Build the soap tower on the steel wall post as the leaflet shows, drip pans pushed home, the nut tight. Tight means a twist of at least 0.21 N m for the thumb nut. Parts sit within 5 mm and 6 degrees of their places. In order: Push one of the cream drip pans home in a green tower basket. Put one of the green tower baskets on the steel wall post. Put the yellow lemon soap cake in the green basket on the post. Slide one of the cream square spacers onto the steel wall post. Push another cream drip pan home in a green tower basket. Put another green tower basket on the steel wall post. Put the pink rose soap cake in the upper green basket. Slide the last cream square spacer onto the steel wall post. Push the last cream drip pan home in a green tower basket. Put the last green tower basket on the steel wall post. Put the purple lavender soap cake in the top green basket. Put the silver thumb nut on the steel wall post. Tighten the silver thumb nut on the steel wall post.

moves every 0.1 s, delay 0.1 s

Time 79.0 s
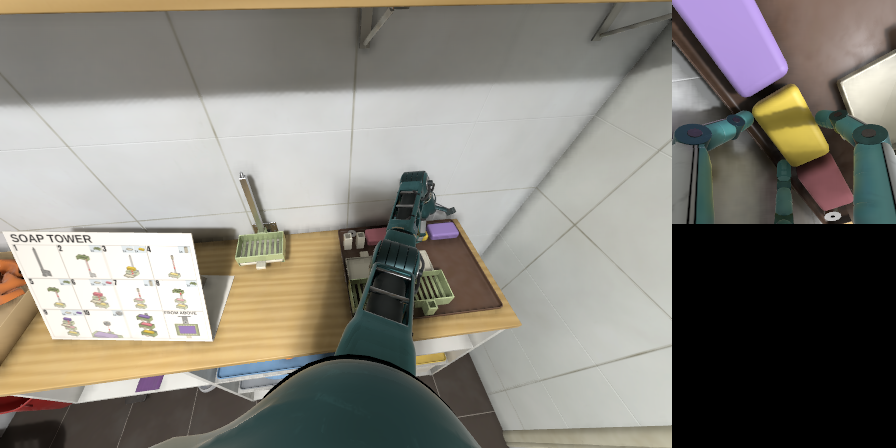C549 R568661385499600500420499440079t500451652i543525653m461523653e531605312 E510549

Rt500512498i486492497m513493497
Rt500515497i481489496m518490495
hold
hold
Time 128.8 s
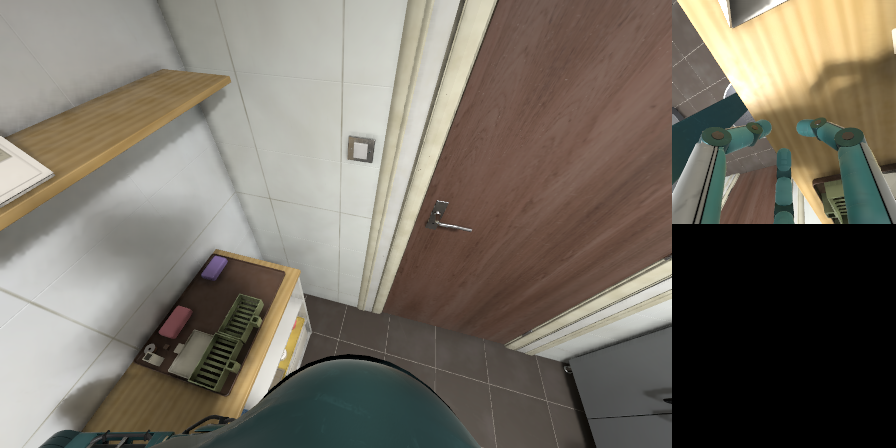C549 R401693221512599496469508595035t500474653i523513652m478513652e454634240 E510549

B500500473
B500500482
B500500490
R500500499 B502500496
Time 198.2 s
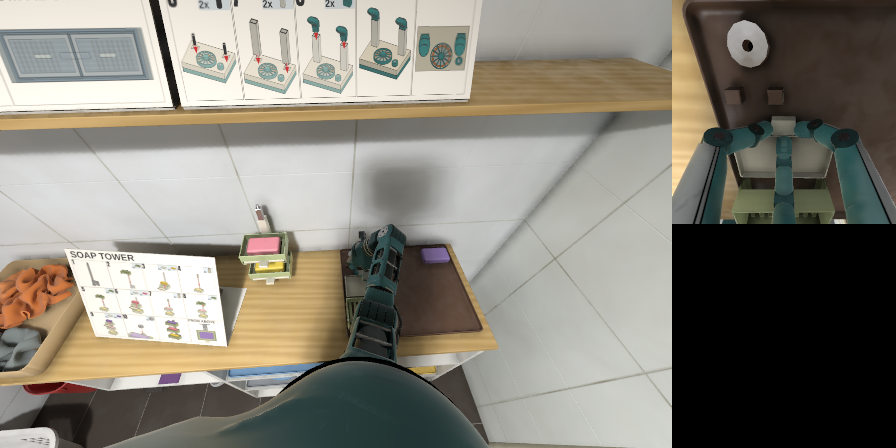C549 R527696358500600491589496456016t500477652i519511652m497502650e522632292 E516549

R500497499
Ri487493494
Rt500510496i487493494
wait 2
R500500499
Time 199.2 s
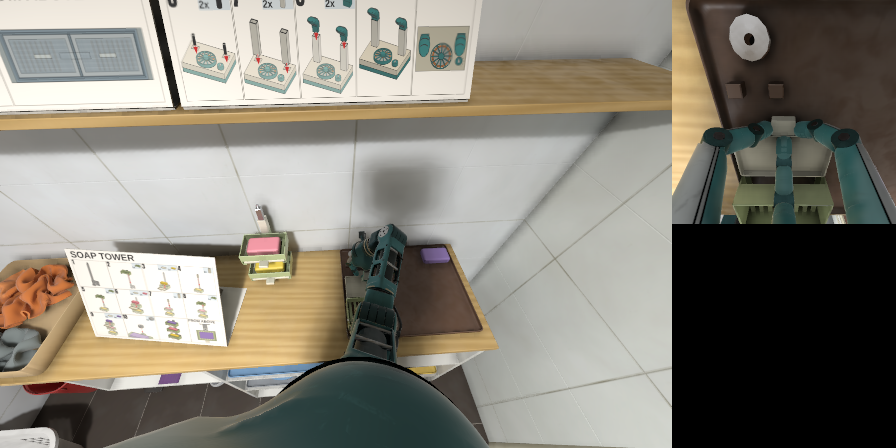C549 R527694357500600491590496456017t500476652i519511652m496502650e522632292 E516549

R501500493499500500500
R500499494
R500500495
R500501495499500500500
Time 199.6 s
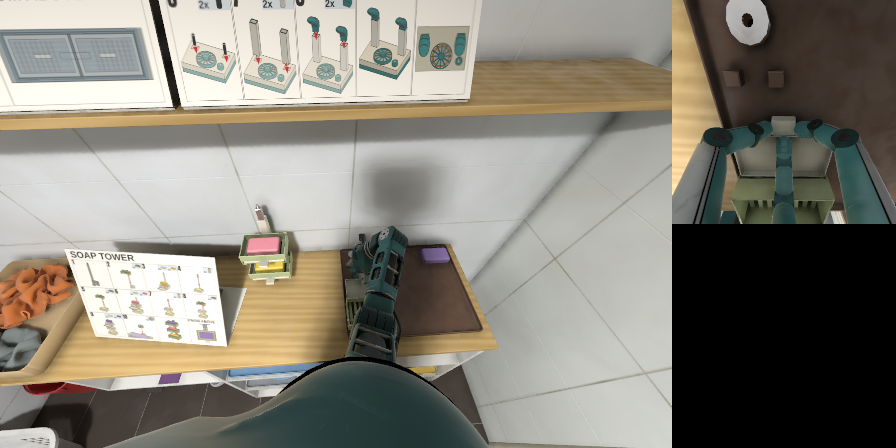C549 R527694354500599490590495457017t500476652i519511652m496502650e522634289 E516549

R501501495
R501500496
hold
R500500499
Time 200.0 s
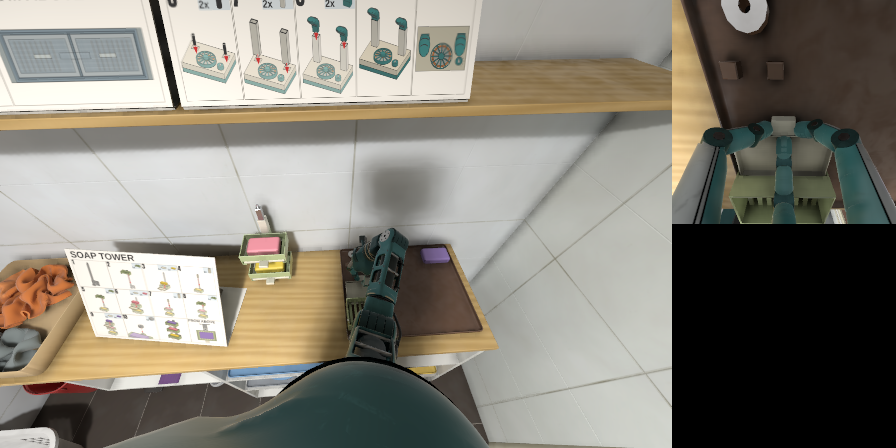C549 R527695352500599489590495457017t500476652i519511652m496502650e522635288 E516549

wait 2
Ri486493494m508496495
Ri486494494
R500500498i486494493
R500500494i486494493
R500500490500499501500i486494493
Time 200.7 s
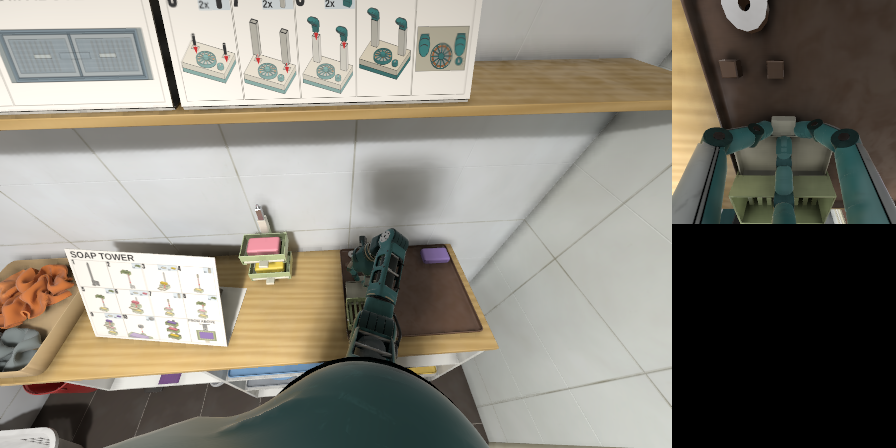C549 R527695352501599489590495457017t500476652i519511652m496502650e522635288 E516549

R501501487i486494494
R501501489499499501500i486494494
R500501492t500508497i490495496m506497497
R500500497t500503499i496498499m502499499
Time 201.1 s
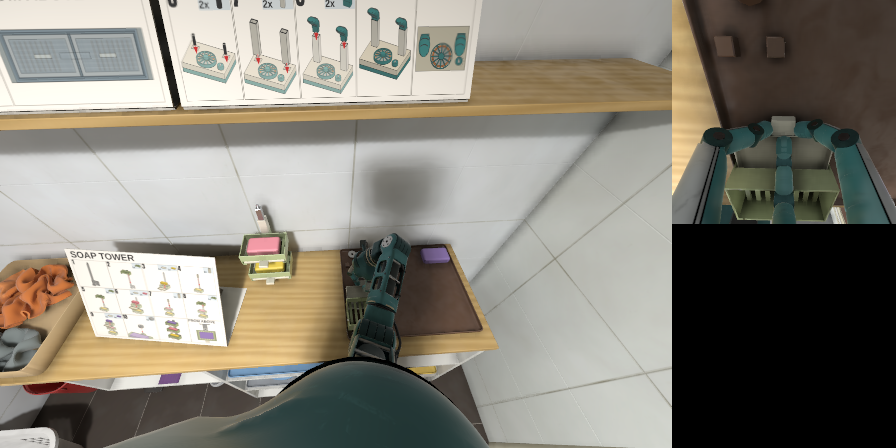C549 R528695347500599489590496457017t500476652i519511652m496502650e521638284 E516549

Rt500499500i501500500m499500500
R500499500t500499500m499501500
Rt500498500i501501500m498501500
Rt500498500i502501500m498501500
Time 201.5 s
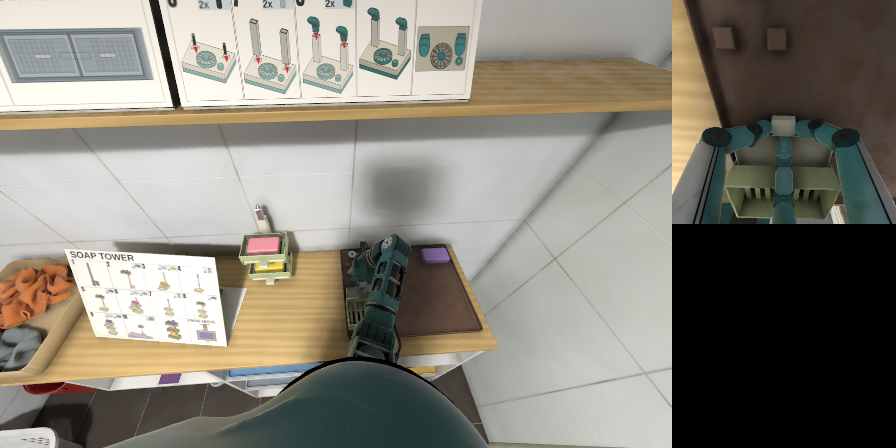C549 R527695346499599488591496458019t500475652i520512652m495503651e521638283 E516549

Rt500496500i503502500m497502500
hold
Rt500499500m493504501
Rt500502500i499500500m488507501
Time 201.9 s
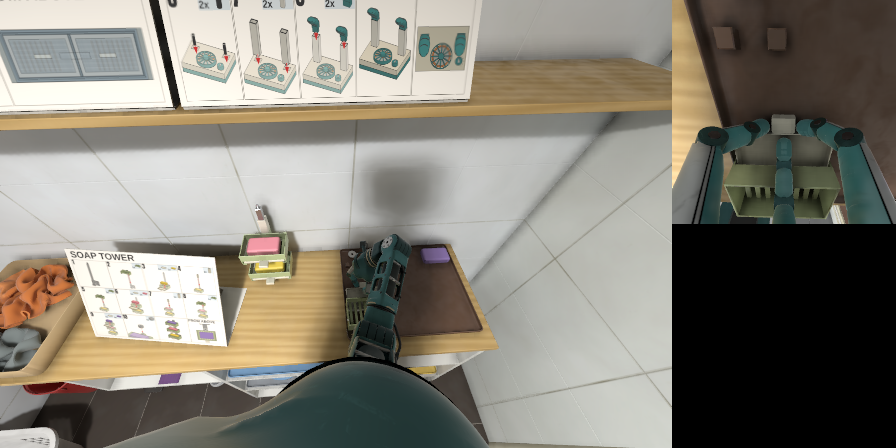C549 R527695346499599488591496458026t500471652i523513652m492505651e521638283 E516549

Rt500503500m487508501
hold
hold
R500499500
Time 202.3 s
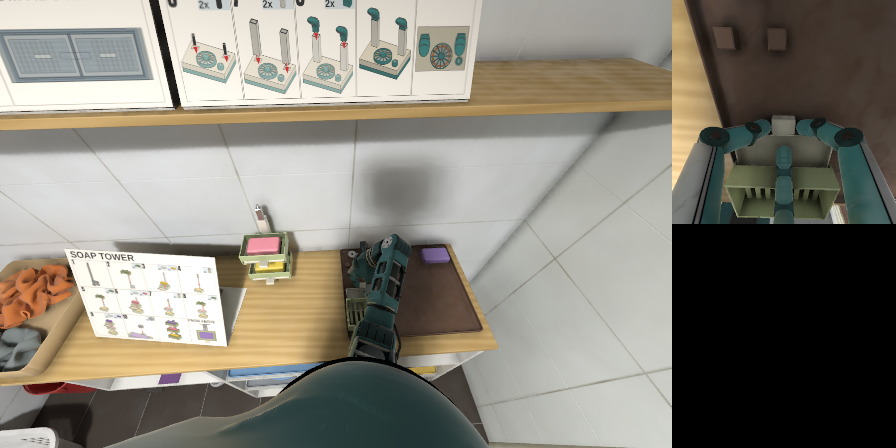C549 R527695346499599488591496458034t500473652i523513652m480512652e521638283 E516549

hold
R500497501
R500495502t500502500i498499500m501499500
R500492503500502500500t500508500i493496500m506496500
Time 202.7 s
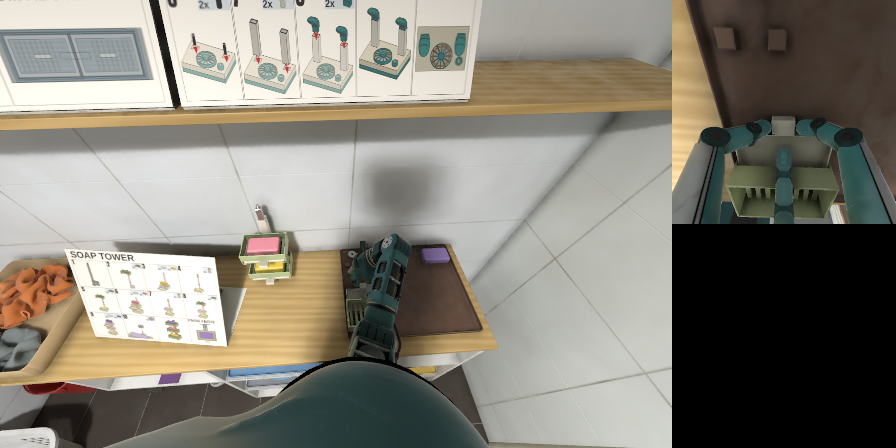C549 R527695346499599488591496458035t500474652i522513652m478513652e521638284 E516549

R500491504500504500500t500511500i490494500m509495500
R500493505501509499500t500512500i490494500m510495500
R499496505501514499500t500501499i497499499m502499499
R499500505500517499500t500506497i491495495m508495496
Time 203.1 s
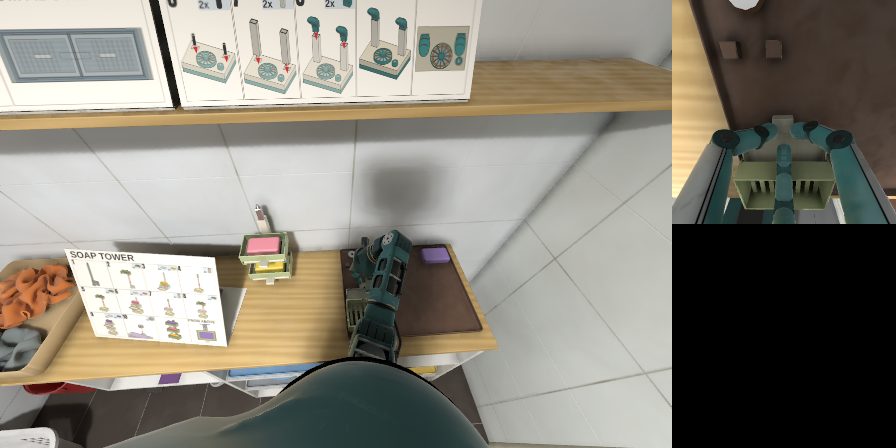C549 R528691348499599489589496454019t500482652i516509653m484509652e521638284 E516549

R499500506500518498500t500503500i497498500m503498500
R499501506501518498500t500503500i496498499m503498499
R499501506501519498500t500506498i492495496m508495496
R500500506501519498500t500500501i501501501m500500501
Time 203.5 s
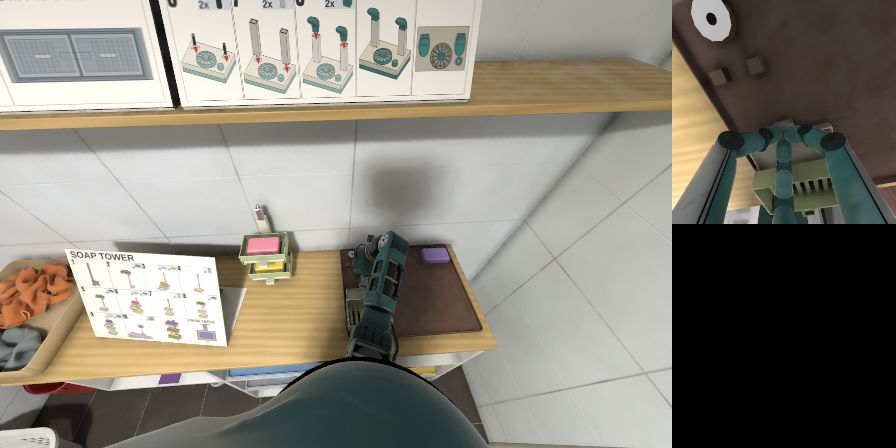C549 R527691350498599490572494431006t500488651i509505651m490506651e520639282 E516549

R500500506501519497500t500502499i497498499m503498499
R499501506501519497500t500498502i503502503m497502503
R499501506501519498500t500501500i499499500m501500500
R500500506501518498500t500506497i493496496m507496496
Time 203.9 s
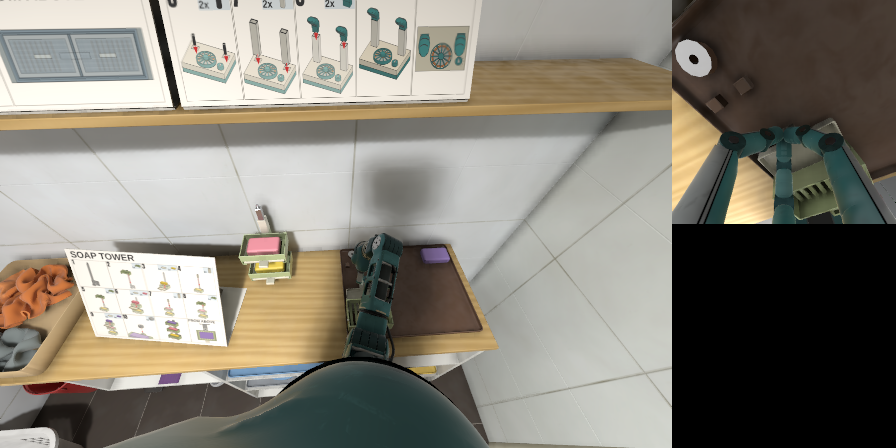C549 R527691353499600491550493414002t500490651i507504651m492505651e517640280 E516549

R499500506501518498500t500499501i502501501m499501501
R499500507501519498500
R499501506501519498500
R499503505500515498500
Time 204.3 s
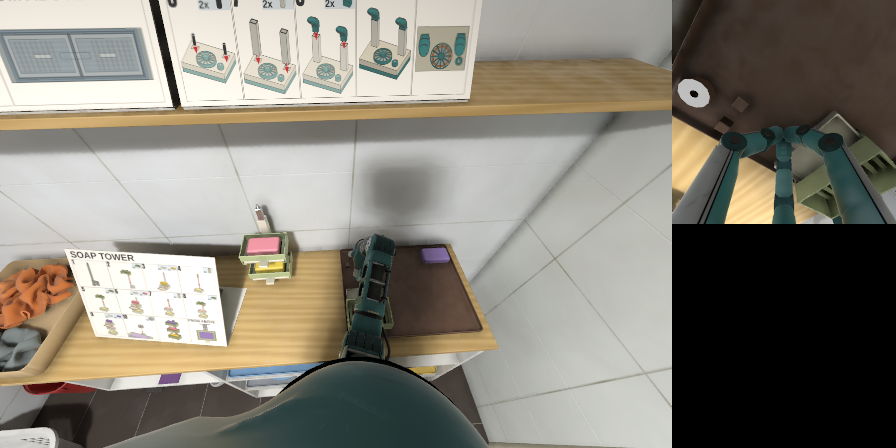C549 R527691356499600492524493403003t500489652i508505652m491505652e515641280 E516549

R500506503500511498500
R500509501500506499500
R500511497
R501509492
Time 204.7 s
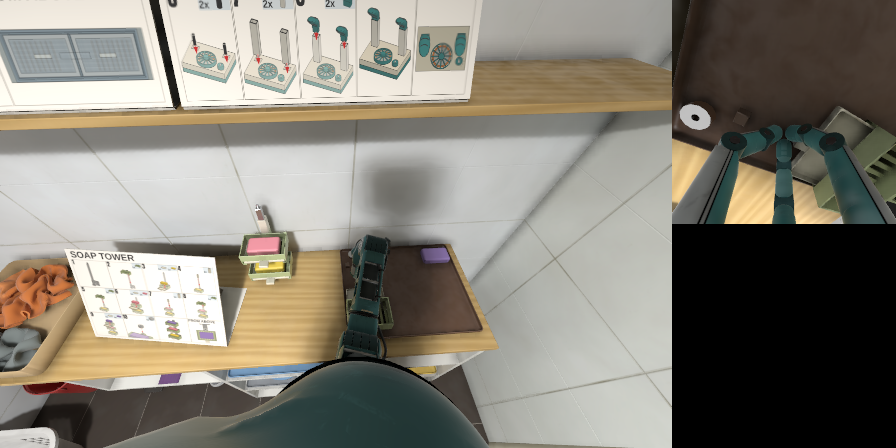C549 R527694357500600492507492401006t500488653i510506653m490506652e514641280 E516549

R501505487
R501501484
R501501482
R501501482
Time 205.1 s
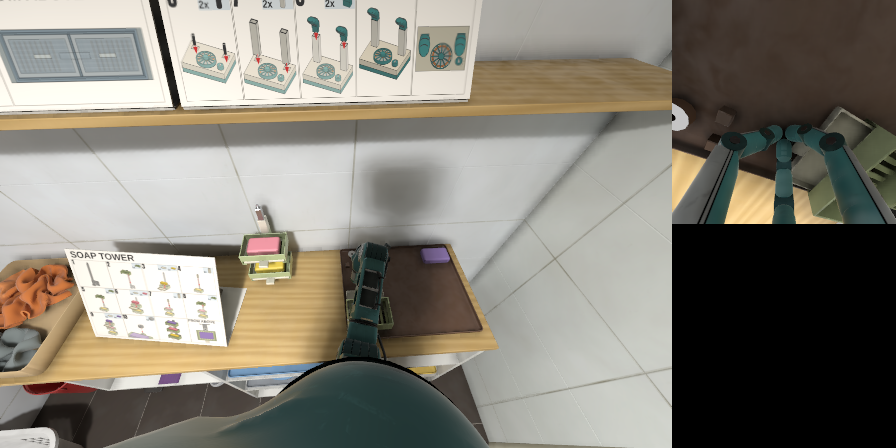C549 R527696353500600493507493401006t500489653i510506653m490506652e514643275 E516549

R501500483500501500500
R501500485
R501500487
R501500490
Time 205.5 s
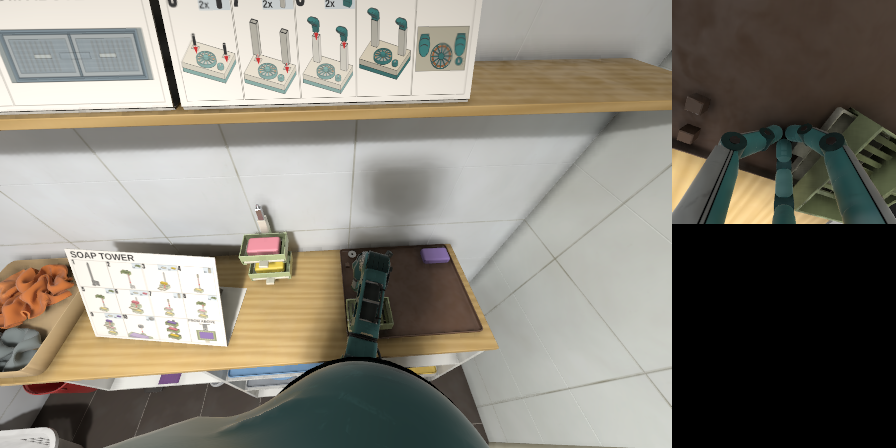C549 R527696346500600493506493400006t500489653i510506653m490506652e513646268 E516549

R501501492
R500500495
R500500497
hold
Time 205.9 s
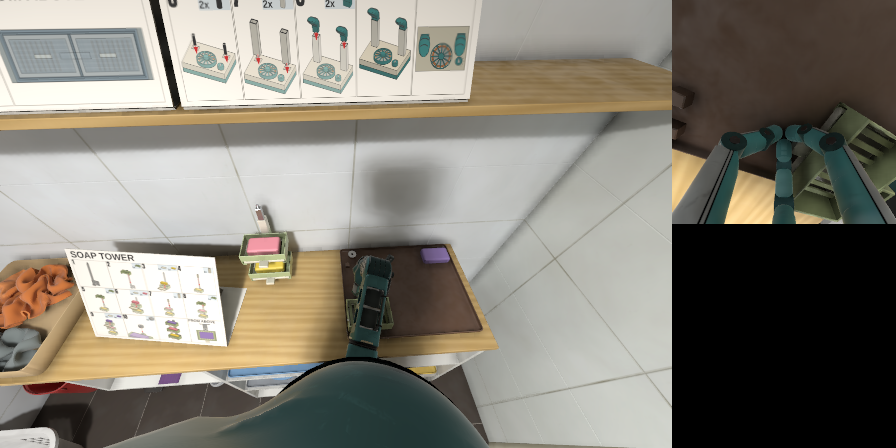C549 R528696342500600493506493400006t500489653i510506653m490506652e512647265 E516549

hold
R500498501
R500493502t500497500i502501500m498501500
R500483503t500492500i507504500m493504500
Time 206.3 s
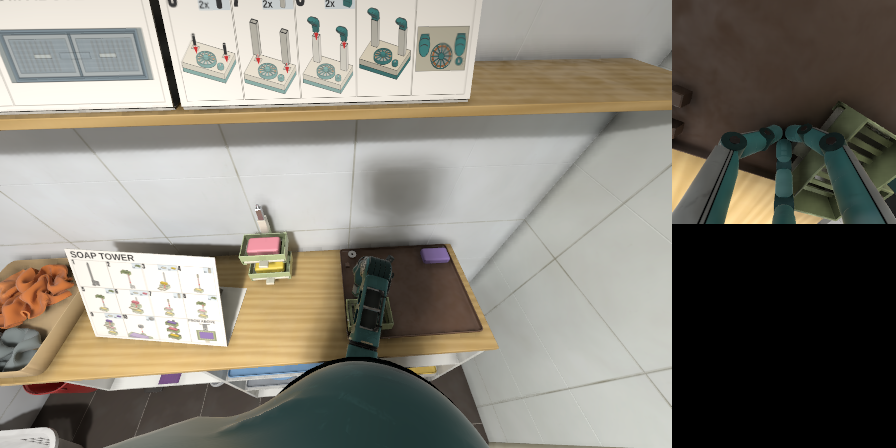C549 R528696342500600493506493400006t500488653i510506653m490506652e512647265 E516549

R498474503500498500500t500487500i512507500m488507500
R490466497499494499500t500489500
R480462488498489499500i507504500
R466469476497482499500
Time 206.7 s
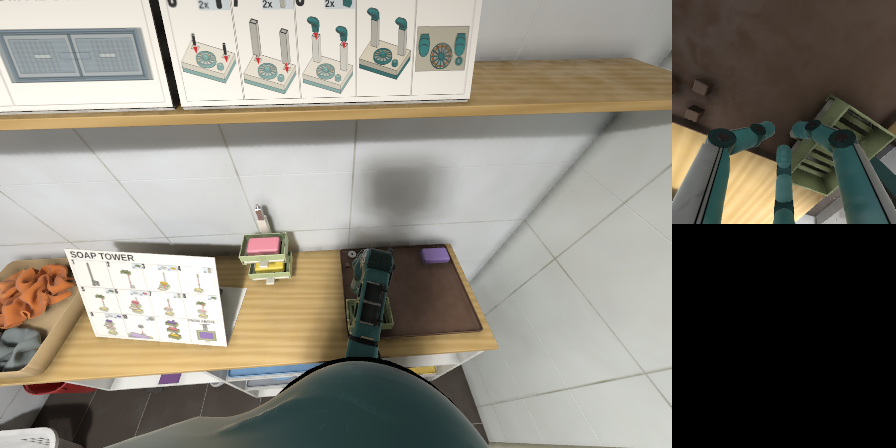C549 R526686342501600493510493401028t500477653i519511652m481511652e512646267 E516549

R453479466495476500500
R447490461494473501500
R445497459493471502500
R447502459493471502500
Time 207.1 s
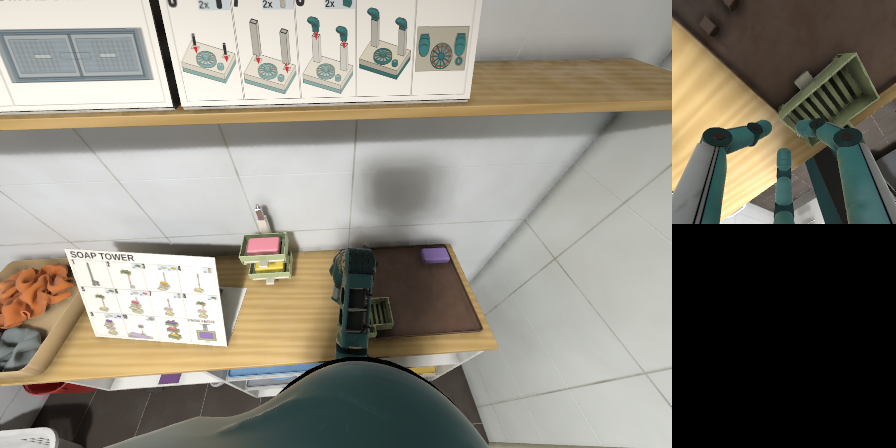C549 R509676330505599489540488409034t500474653i522513652m478513652e508648263 E516549

R449504459494472503500
R450505459494472504500
R452505460494471504500
R453505460495471504500
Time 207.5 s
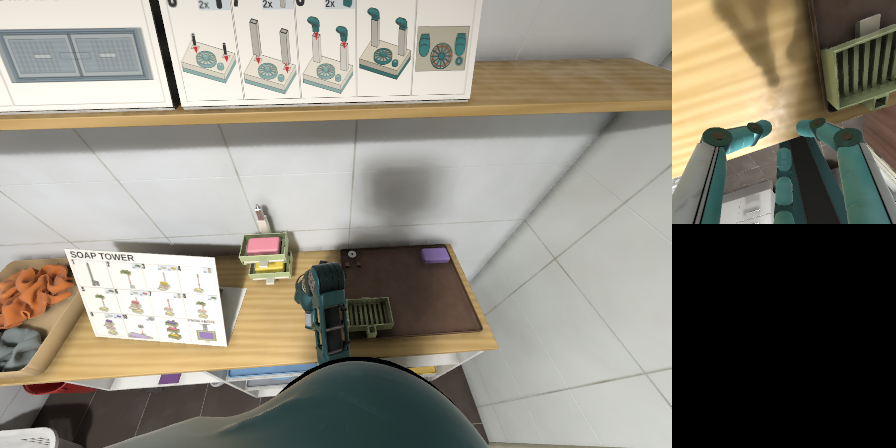C549 R487677312508598483573483434034t500474653i522513652m478513652e504650254 E516549

R455504460495471505500
R457504461495472506500
R458504461495472506500
R459503461495472506500
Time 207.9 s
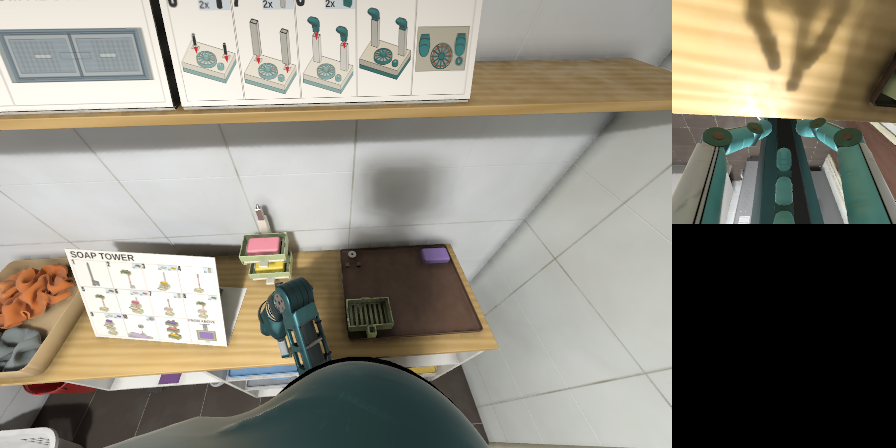C549 R468678296510598481594484471034t500474653i522513652m478513652e503650249 E516549

R459502461495471506500
R460502461496471506500
R462502461496472506500
R462501461496472506500
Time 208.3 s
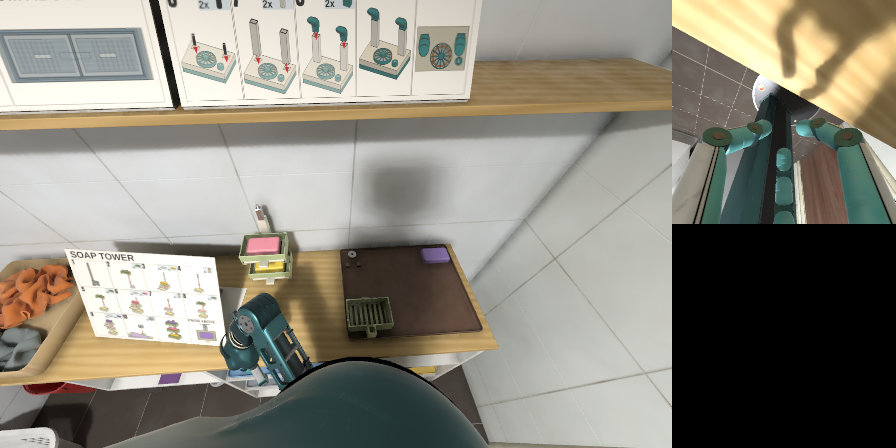C549 R453679282512597480599490508034t500474653i522513652m478513652e500650248 E516549

R462500460496472507500
R463499459496472507500
R464499459497472506500
R464498459497471506500
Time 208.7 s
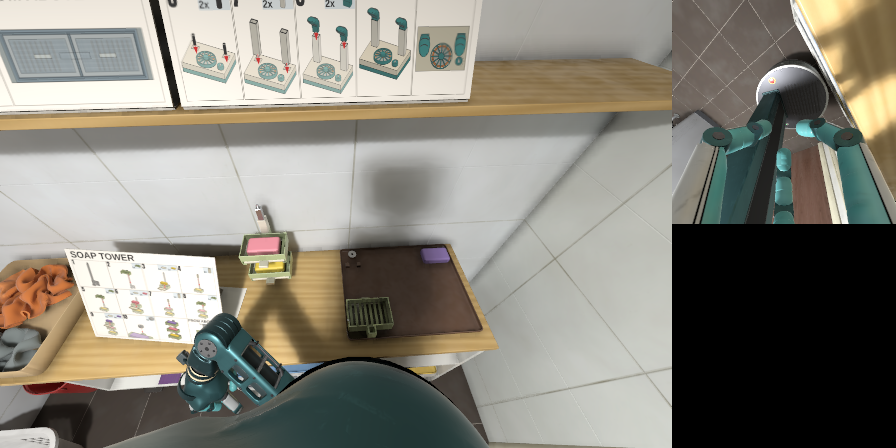C549 R436679263512597481586500552034t500474653i522513652m478513652e494650249 E516549

R465497459497471506500
R467496460498472505500
R469495461498473505500
R474495466498477504500
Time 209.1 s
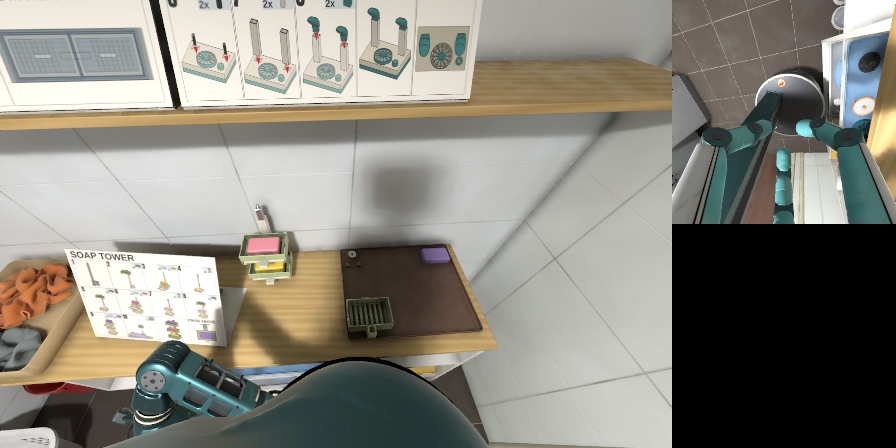C549 R423678248512598483561506579034t500474653i522513652m478513652e482647249 E516549

R480496472498481503500
R487497482499487502500
R492498490499493502500
hold
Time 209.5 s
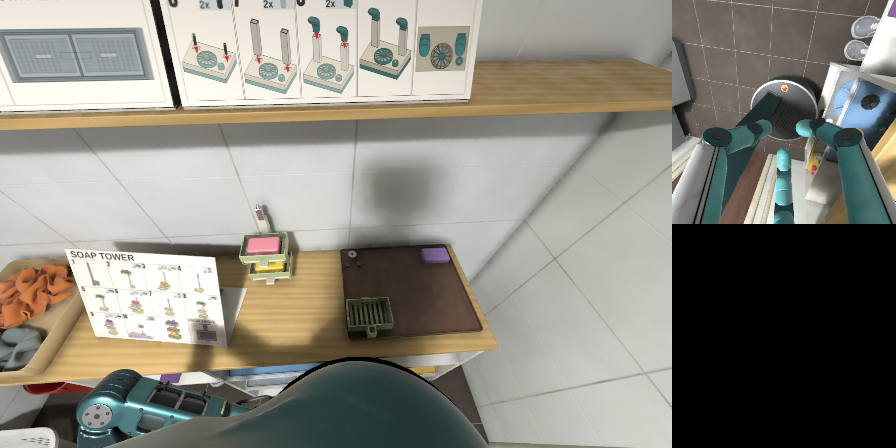C549 R413676235513598486531509595034t500474653i522513652m478513652e472643248 E516549

hold
R500500500500500500500
hold
B499500500
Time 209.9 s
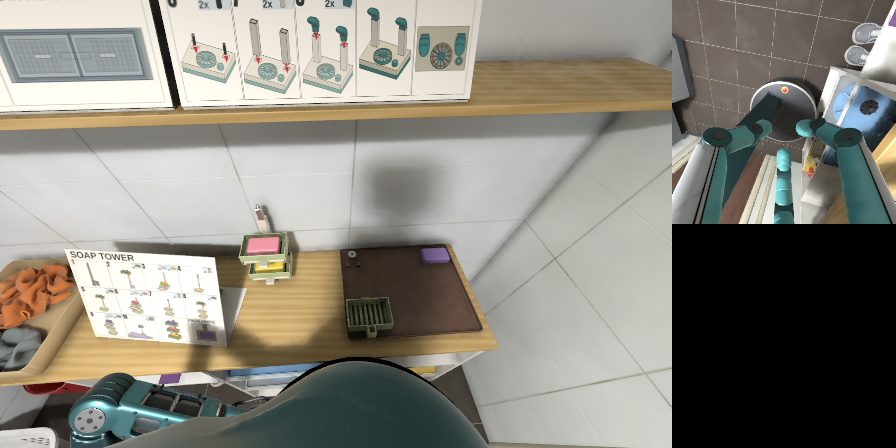C549 R411676234512598486529510595034t500474653i522513652m478513652e471643247 E516549

B492500500
B483500500
B479500500
B485500500
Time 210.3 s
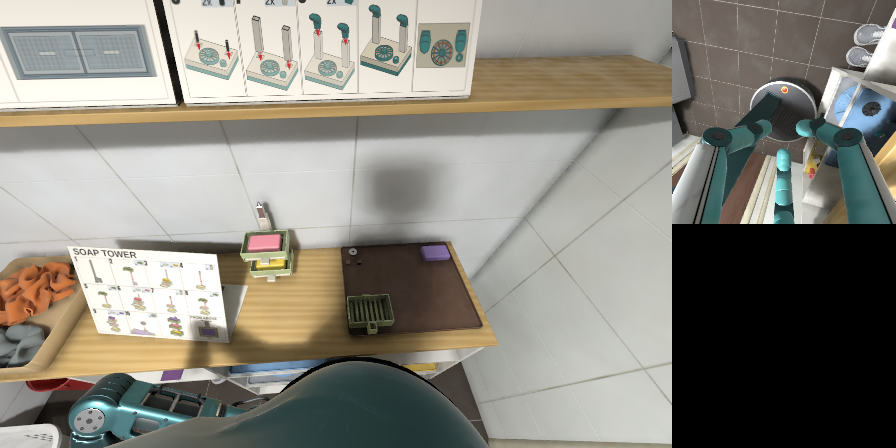C549 R411676233512598485529511595034t500474653i522513652m478513652e471643247 E516549

B494500497
B500500491
B501500483
B501500474
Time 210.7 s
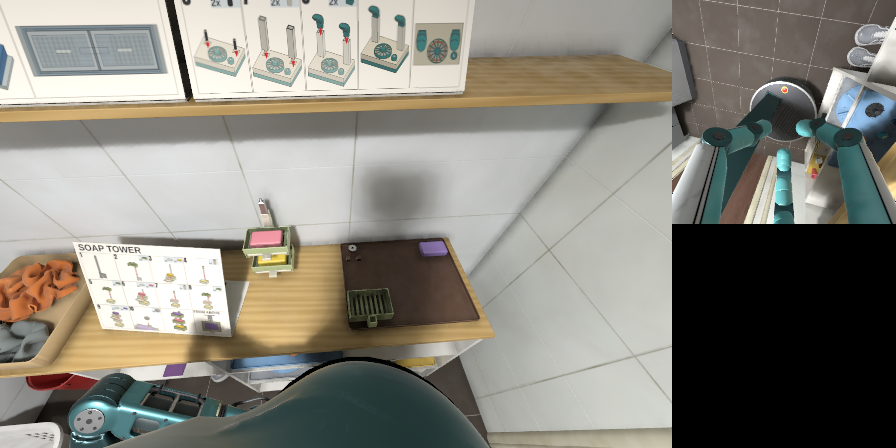C549 R412676234512598486529510595034t500474653i522513652m478513652e471643247 E516549

B500500465
R500500497 B500500458
B500500451
B500500444
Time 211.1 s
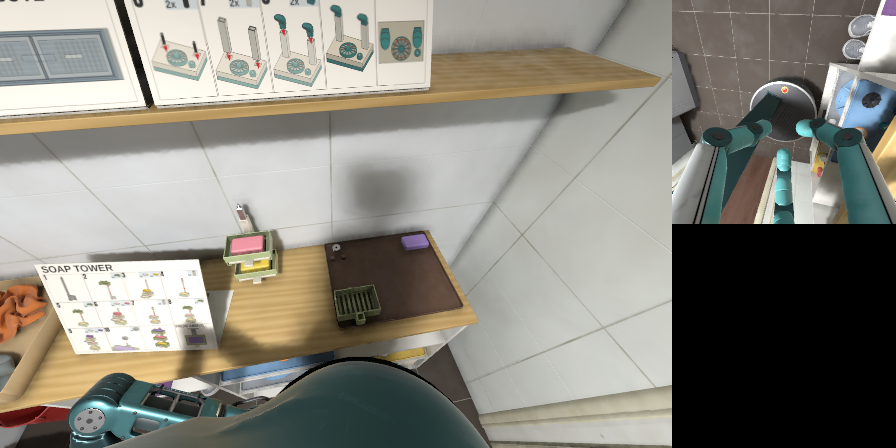C549 R412676234512598486529510595034t500474653i522513652m478513652e471643248 E516549

R500500503 B500500438
B500500433
B500500428
B500500424
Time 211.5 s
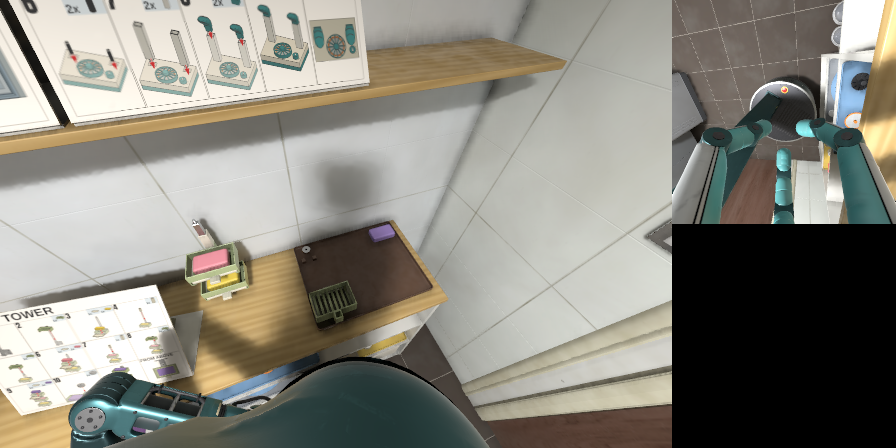C549 R411676234512598486529510595034t500474653i522513652m478513652e470643246 E516549

B500500420
B500500417
B500500415
B500500414
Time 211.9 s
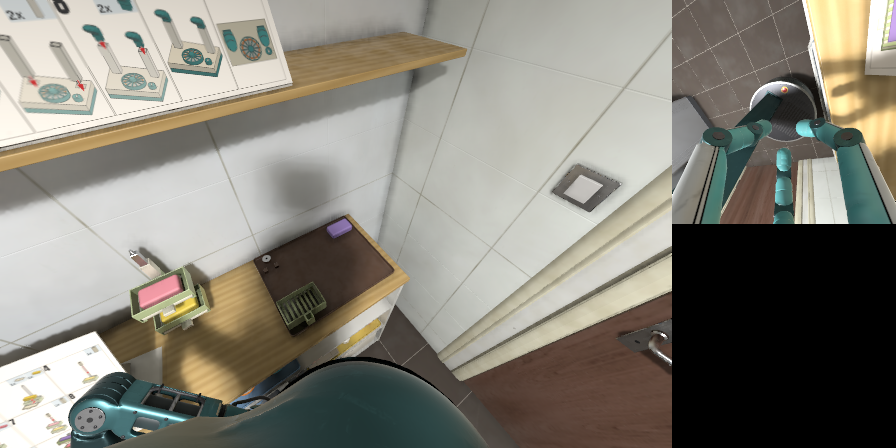C549 R412676234512598486529510595034t500474653i522513652m478513652e470643246 E516549

R501500500 B500500415
B500500416
B500500417
B500500419
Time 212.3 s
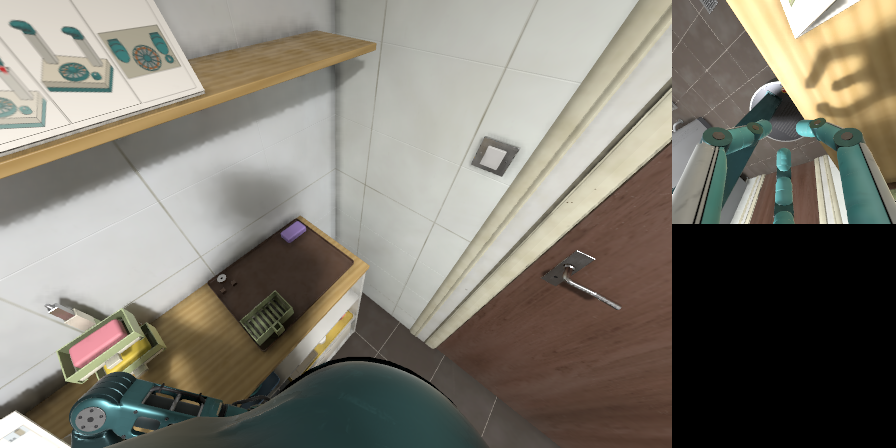C549 R412676234512598486529510595034t500474653i522513652m478513652e470643247 E516549

B500500422
B500500427
B500500431
B500500436
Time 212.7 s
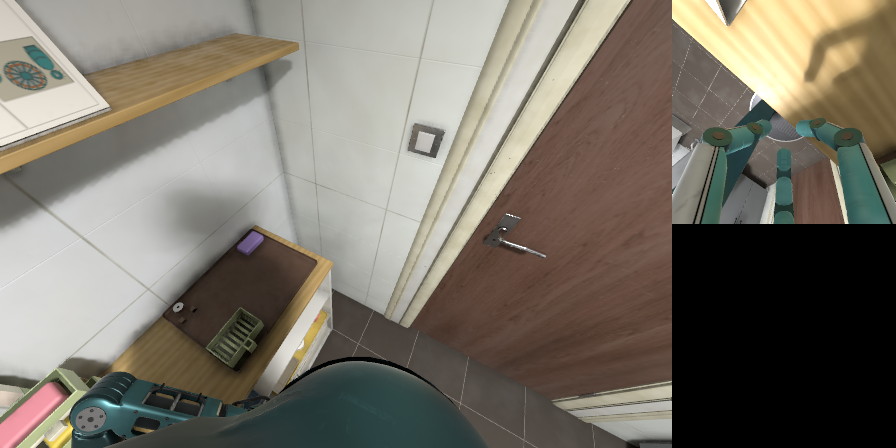C549 R412676234512598486529510595034t500474653i522513652m478513652e471643247 E516549

B500500442
R500500499 B500500450
B500500457
B500500465
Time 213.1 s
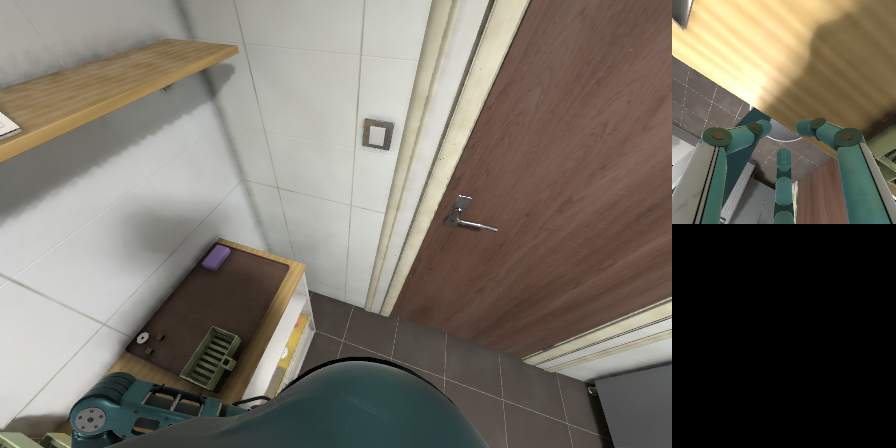C549 R412676234512598486529510595034t500474653i522513652m478513652e471643247 E516549

B500500472
B500500480
B500500488
R500500499 B502500496
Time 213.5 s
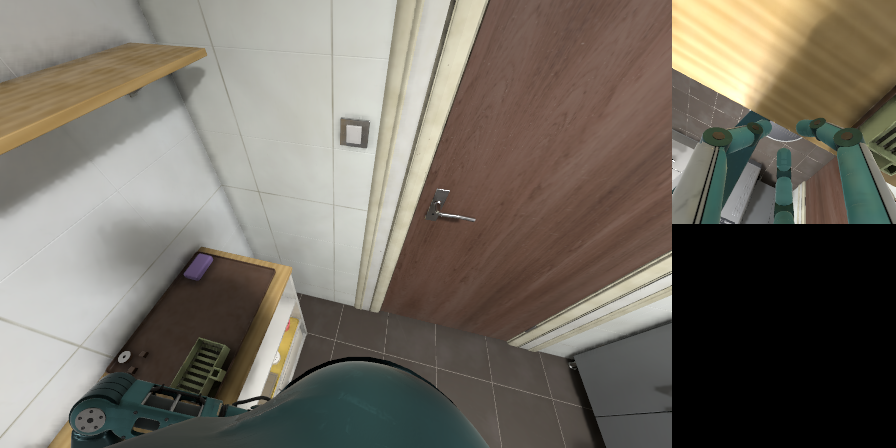C549 R412676234512598486529510595034t500474653i522513652m478513652e471643247 E516549

B508500500
B518500501
B529500500
B540500500
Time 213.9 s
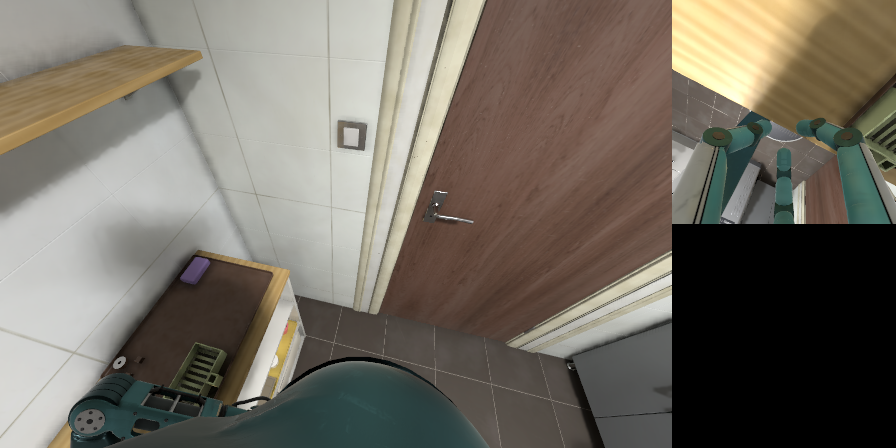C549 R412676234512598486529510595034t500474653i522513652m478513652e471643247 E516549

B549500499
B556500499
B562500499
B567500499
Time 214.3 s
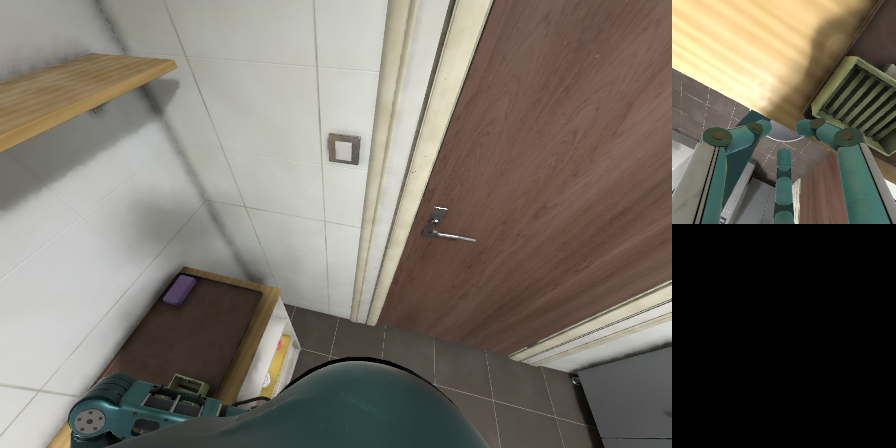C549 R412676234512598486529510595034t500474653i522513652m478513652e471643247 E516549

B569500499
B569500499
B567500499
B564500498
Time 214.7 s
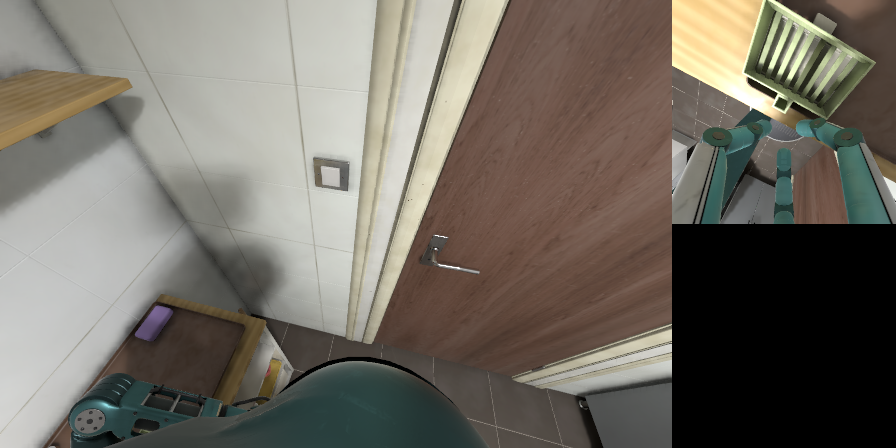C549 R412676233512598486529510595034t500474653i522513652m478513652e470643243 E516549

B559500499
B551500499
B543500499
B534500499
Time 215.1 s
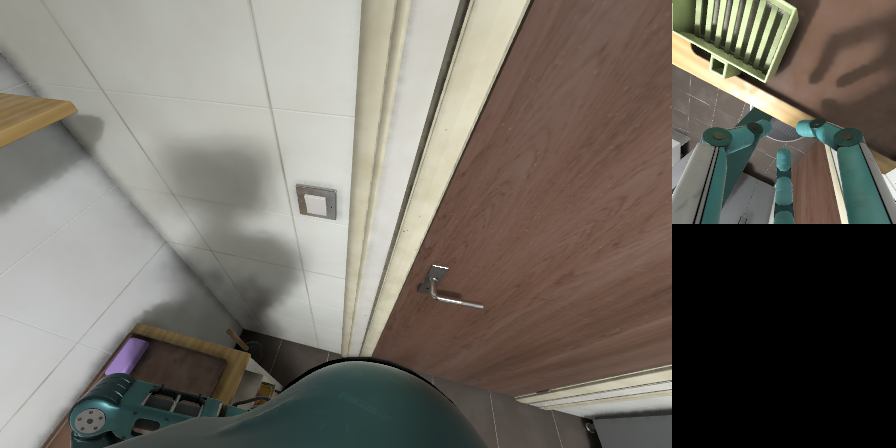C549 R411676233512598486529510595034t500474653i522513652m478513652e470643244 E516549

R499500498 B523500500
B512500500
hold
hold
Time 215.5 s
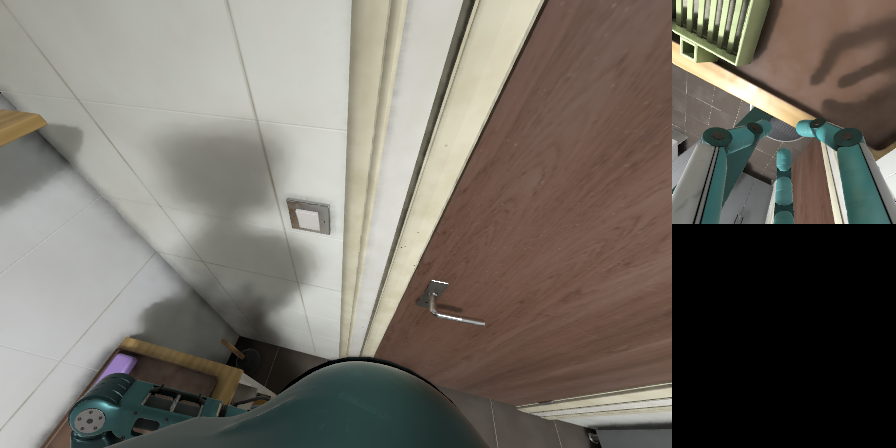C549 R411676233512598486529511595034t500474653i522513652m478513652e471643246 E516549

hold
hold
hold
E502500
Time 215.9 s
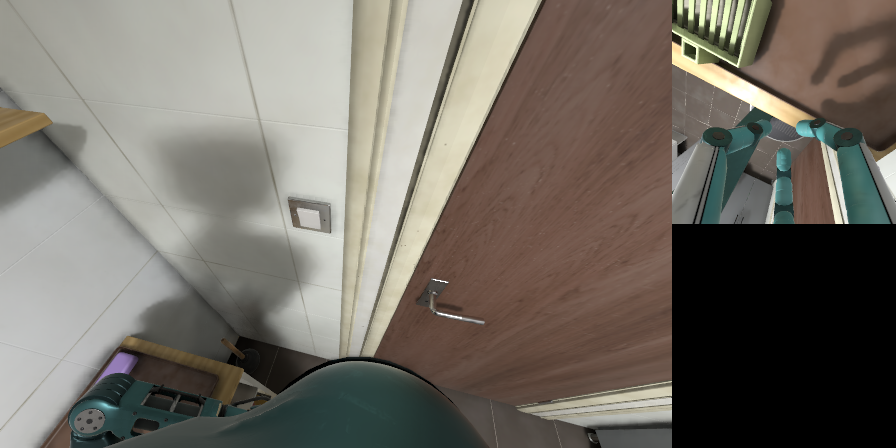C549 R412676234512598486529510595034t500474653i522513652m478513652e471643248 E516549

E518500
E545500
E579500
E611500
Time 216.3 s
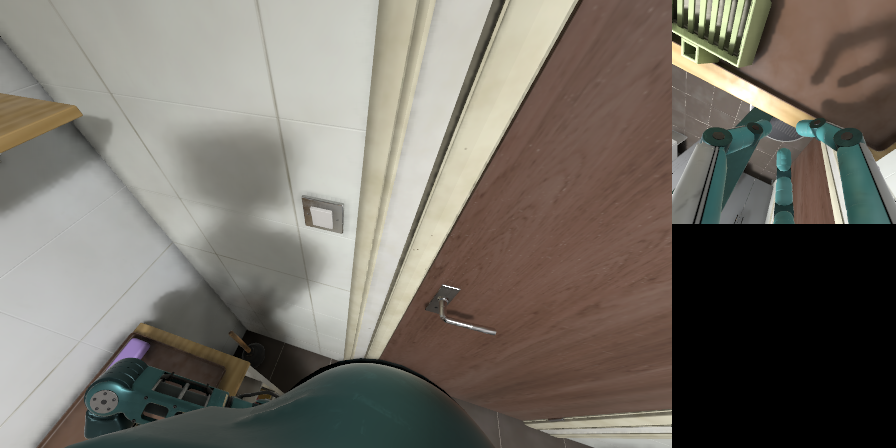C549 R412676243511598485538510592034t500474653i522513652m478513652e473643251 E522549

E635500
E649500
E649500
E637500
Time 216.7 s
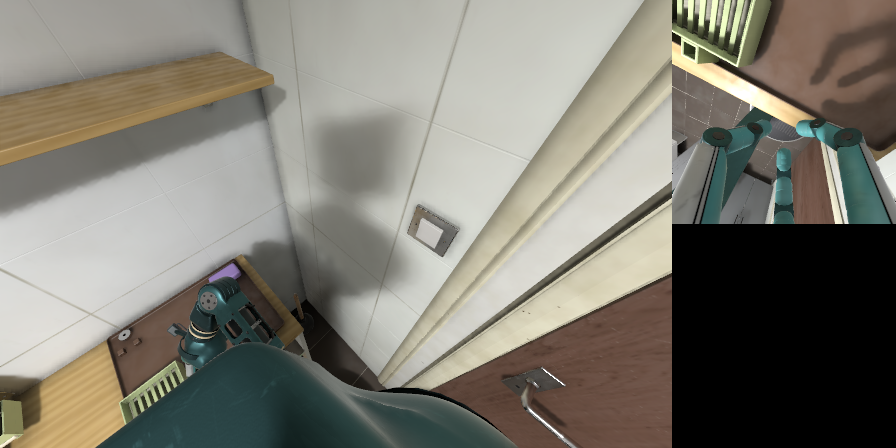C549 R434676289501598481581510557034t500474653i522513652m478513652e489643263 E554549

E613500
E580500
hold
hold
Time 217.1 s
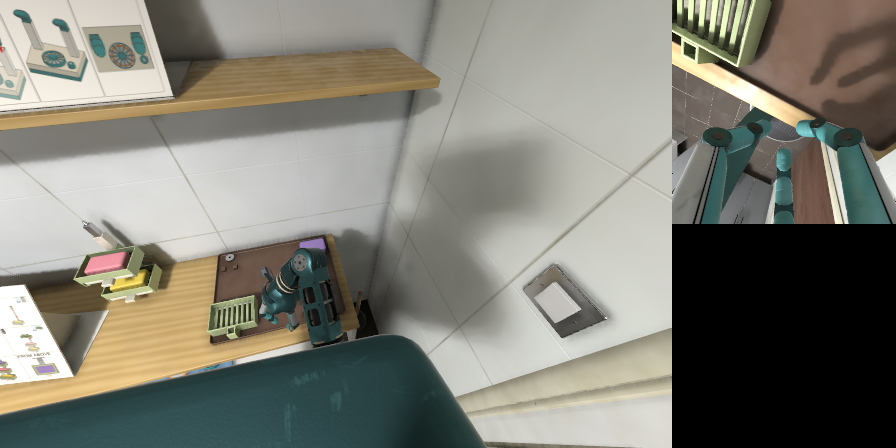C549 R468676313492598483598510515034t500474653i522513652m478513652e506643265 E581549

hold
hold
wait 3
R497500500
R493499501500499500500
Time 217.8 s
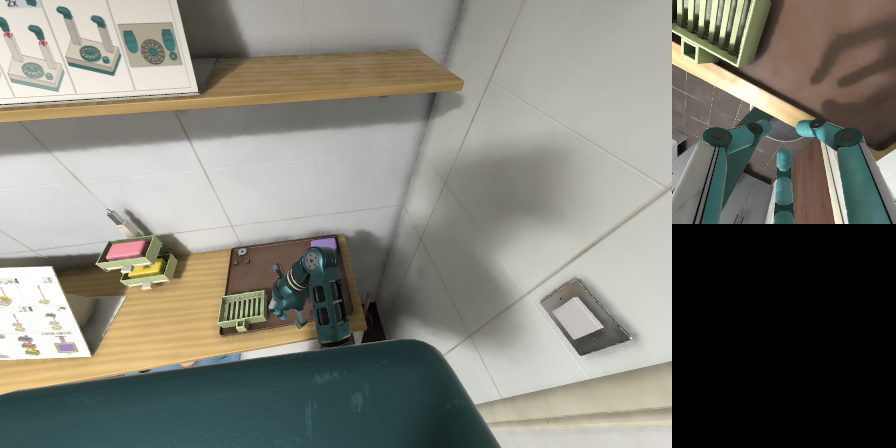C549 R471676315492598483599510511034t500474653i522513652m478513652e507643265 E583549

R486499502500496501500
R477498503499494501500
R466496504499491501500
R457495505499488501500
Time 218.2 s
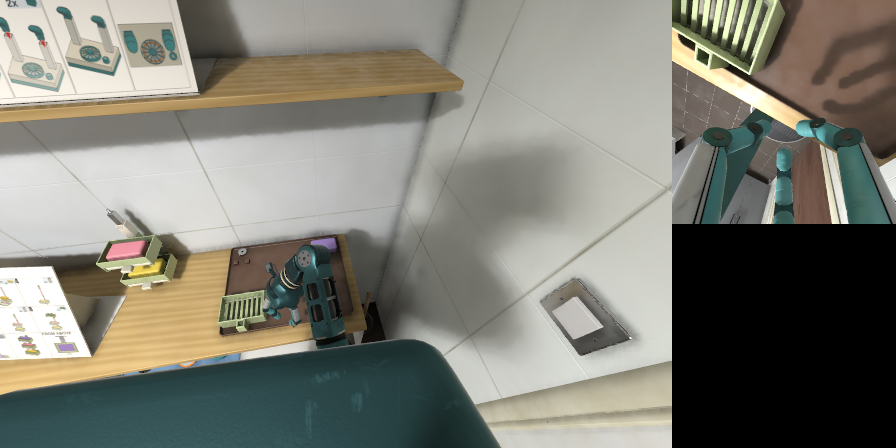C549 R465676315492598482598511516034t500474653i522513652m478513652e504642268 E583549

R448494504500483501500
R444494503500479501500
R447497501501477500500
R454502500501478500500
